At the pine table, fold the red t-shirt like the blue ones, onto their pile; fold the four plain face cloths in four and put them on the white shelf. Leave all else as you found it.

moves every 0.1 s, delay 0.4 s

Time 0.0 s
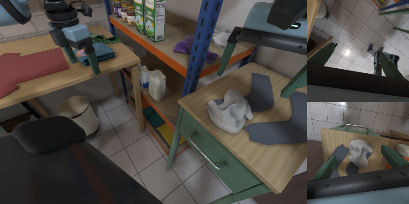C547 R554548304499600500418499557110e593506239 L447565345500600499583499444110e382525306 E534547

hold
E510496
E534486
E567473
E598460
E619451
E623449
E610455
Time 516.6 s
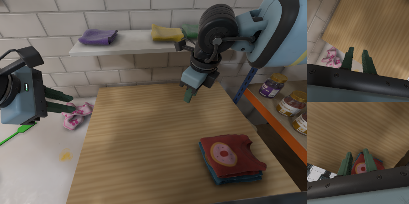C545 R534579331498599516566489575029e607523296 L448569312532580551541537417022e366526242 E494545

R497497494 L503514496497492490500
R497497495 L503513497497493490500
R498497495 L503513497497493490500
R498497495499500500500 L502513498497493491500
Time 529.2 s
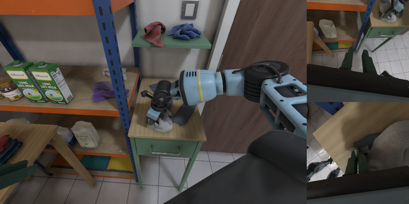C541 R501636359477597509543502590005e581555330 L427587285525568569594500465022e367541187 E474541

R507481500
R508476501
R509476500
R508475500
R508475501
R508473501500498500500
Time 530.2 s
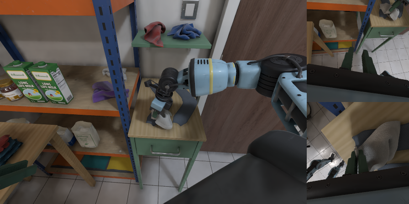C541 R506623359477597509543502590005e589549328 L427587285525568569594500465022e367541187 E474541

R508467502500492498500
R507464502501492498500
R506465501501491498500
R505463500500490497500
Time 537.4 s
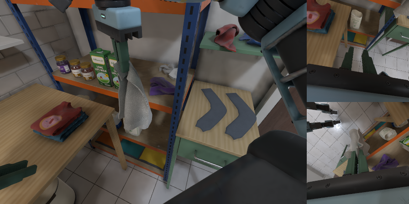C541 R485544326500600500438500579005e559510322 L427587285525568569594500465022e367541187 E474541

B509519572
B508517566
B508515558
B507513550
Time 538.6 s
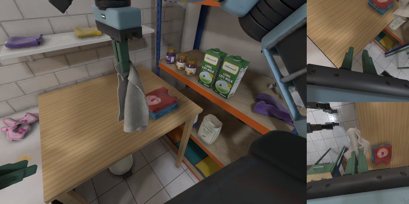C541 R485544326500600500438500579005e559510322 L428588285526568569594500465022e367541187 E474541

B546475524
B550472527
B550473527
B544476524
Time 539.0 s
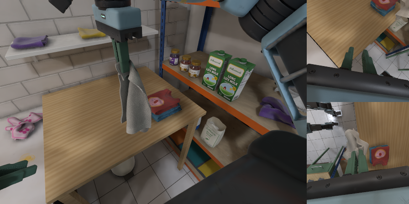C541 R485544326499600501438499579005e559510324 L427587286525568569594500465022e367541188 E474541

B536480520
B524486514
B511494506
hold
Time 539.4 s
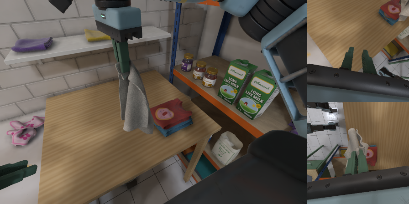C542 R485544326500600499438500579005e559510321 L427588285525568568594500465022e367541186 E474541

hold
hold
hold
hold
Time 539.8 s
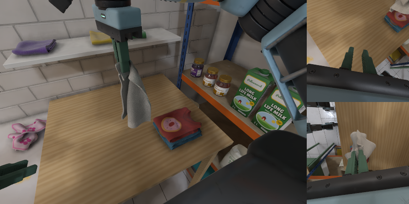C542 R485544326500600499438500579005e559510320 L427588285525569568594500465022e367541185 E474541

hold
hold
hold
E504501
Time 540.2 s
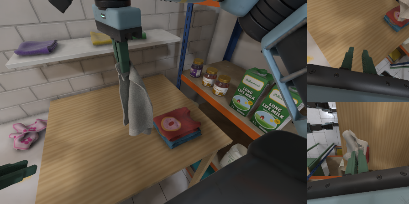C541 R485544326500600500438500579005e559510322 L427588285525568569594500465022e367541187 E474541

E523504
E551508
E572512
E574512
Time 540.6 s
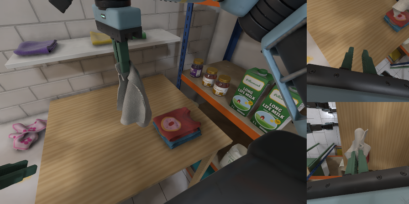C541 R485544326500600500438500579005e559510322 L427587285525568569594500465022e367541187 E474541

E553509
hold
hold
hold
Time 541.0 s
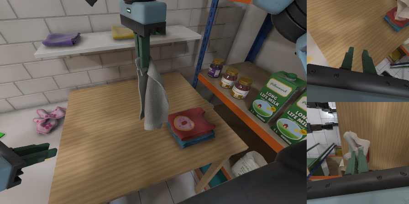C543 R501544328499600500452500588005e574510311 L438587297536568563587500450022e362540210 E484543

hold
hold
hold
hold
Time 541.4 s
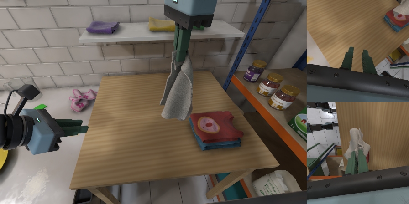C545 R520543327499600500469500595005e588509297 L452586308547568556576500435022e361539236 E494545

hold
hold
hold
hold
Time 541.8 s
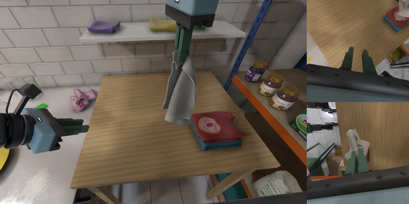C545 R520543327499600500469500595005e588509297 L452586308547568556576500435022e361539236 E494545

hold
hold
hold
hold
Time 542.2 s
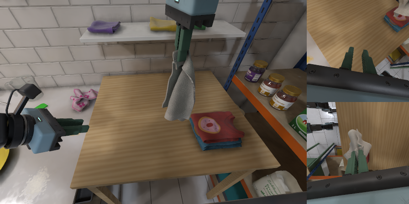C545 R520543327499600500469500595005e588509297 L452586308547568556576500435022e361539237 E494545

hold
hold
hold
hold
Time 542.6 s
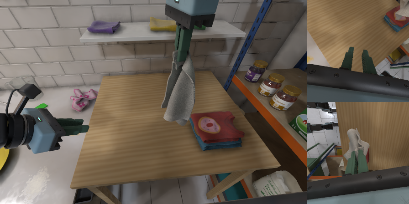C545 R520543327499600500469500595005e588509297 L452586308547568556576500435022e361539237 E494545

hold
hold
hold
hold
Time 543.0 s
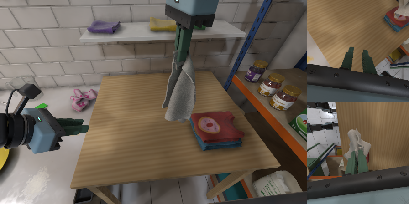C545 R520543327499600500469500595005e588509297 L452586308547568556576500435022e361539237 E494545

hold
hold
hold
hold
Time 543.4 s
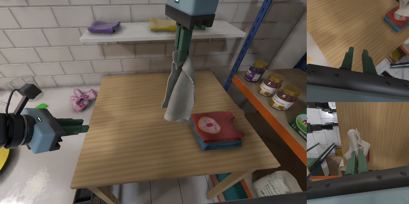C545 R520543327499600500469500595005e588509297 L452586308547568556576500435022e361539237 E494545

hold
hold
hold
hold
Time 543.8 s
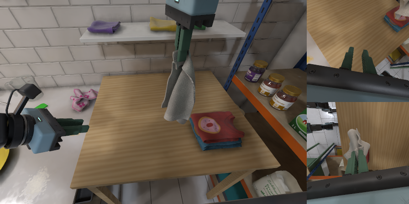C545 R520543327499600500469500595005e588509297 L452586308547568556576500435022e361539237 E494545

hold
hold
hold
hold
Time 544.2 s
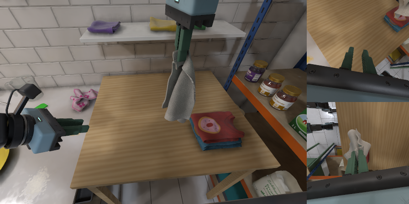C545 R520543327499600500469500595005e588509297 L452586308547568556576500435022e361539237 E494545

hold
hold
hold
hold
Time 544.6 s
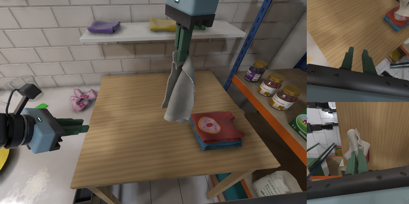C545 R520543327499600500469500595005e588509297 L452586308547568556576500435022e361539237 E494545

hold
hold
hold
hold
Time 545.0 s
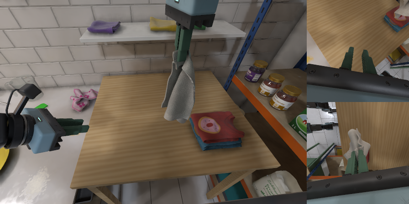C545 R520543327499600500469500595005e588509297 L452586308547568556576500435022e361539237 E494545

hold
hold
hold
hold
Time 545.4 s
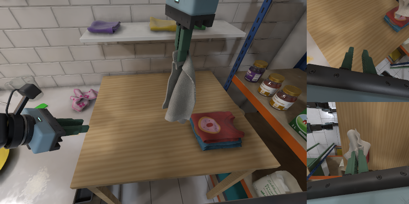C545 R520543327499600500469500595005e588509297 L452586308547568556576500435022e361539237 E494545

hold
hold
hold
hold
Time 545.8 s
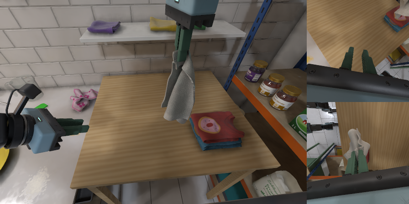C545 R520543327499600500469500595005e588509297 L452586308547568556576500435022e361539237 E494545

hold
hold
hold
hold
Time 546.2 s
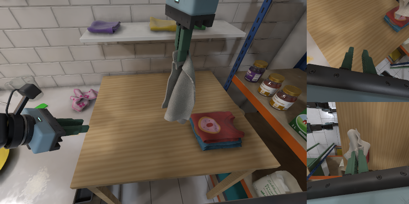C545 R520543327499600500469500595005e588509297 L452586308547568556576500435022e361539237 E494545

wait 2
B502499500
B511495499
B526489499
B539484498
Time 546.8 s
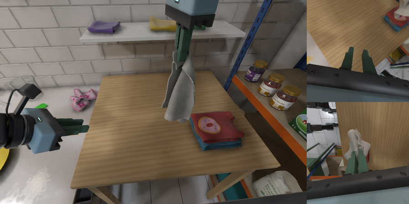C545 R520543327499600500469500595005e588509297 L452586308547568556576500435022e361539237 E494545

B548480498
B550479498
B546480498
B537484498
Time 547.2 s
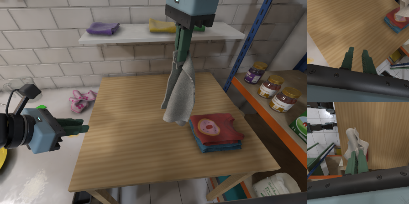C544 R520542327500600501469499595005e589509299 L452586309548568556576500435022e362540239 E494545

B524490499
hold
hold
hold
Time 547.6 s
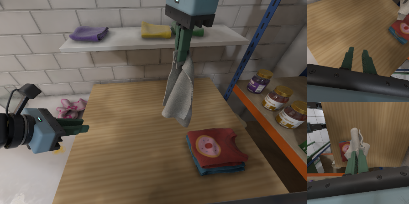C545 R520543327499600500469500595005e588509296 L452586308547568555576500435022e361539236 E494545

hold
hold
hold
hold
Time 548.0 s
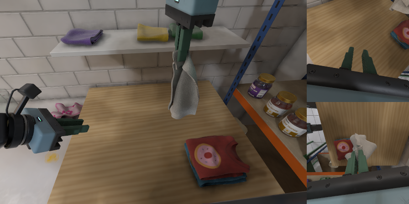C545 R520543327499600500469500595005e588509297 L452586308547568555576500435022e361539236 E494545

hold
hold
hold
hold
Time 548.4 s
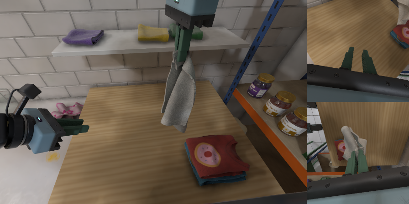C545 R520543327499600500469500595005e588509297 L452586308547568556576500435022e361539236 E494545

hold
R499500500500504500500 L502500501501501499500
R498500501500509500500 L504499502502502498500
R497500502500511500500 L505499503502502497500
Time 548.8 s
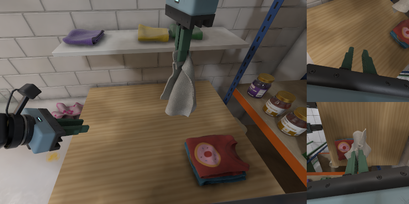C545 R520543327499600500469500595005e588509297 L452586308547568556576500435022e361539237 E494545

R498500502500512500500 L505499503502502497500
R498500502500512500500 L505500503502502497500
R498499502500513500500 L505500503502503498500
R498499502500514500500 L505499503502503497500
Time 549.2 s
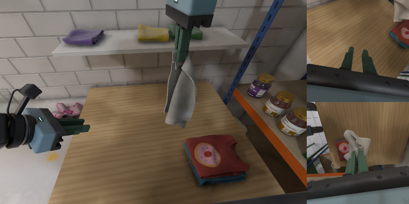C545 R519543327499600500476500597005e587509297 L453586309549567556575500434022e361540237 E494545

R497500502500514500500 L506499503502502497500
R497500502500514500500 L506499504502502497500
R498500502500515500500 L506499504502503497500
R498500502501516500500 L506499504503503497500
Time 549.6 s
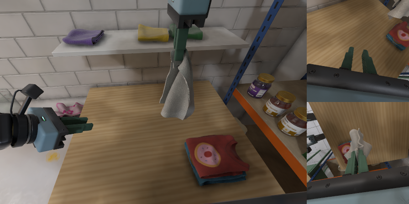C545 R518543328499600500494500600005e586508297 L455586310554563556573499431022e361540238 E494545

R497500502501516500500 L506499503503503496500
R497499502500516500500 L506499503503503496500
R497500502500517500500e496494497 L507500504502503496500
R497500502500518500500 L507499505503503496500
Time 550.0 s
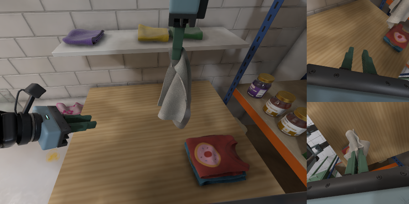C545 R517543329500600500515500599005e585507297 L457585312559559556570498429022e362541239 E494545

R498500502500518500500 L507499504503503496500
R498499502500518500500 L507499504503504496500
R498500503500518500500 L508499504503504496500
R497500503500519500500 L508499504503503496500
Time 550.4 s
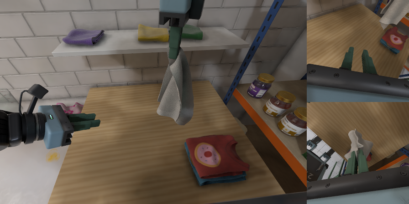C545 R516543330500600500539500592005e584505296 L460585313564553555567497426022e362542240 E494545

R497500502500519500500 L507499504503503496500
R498500502501519500500 L507499505503504496500
R498500502501519500500 L507499504503504496500
R498500502500519500500 L507499504503503496500
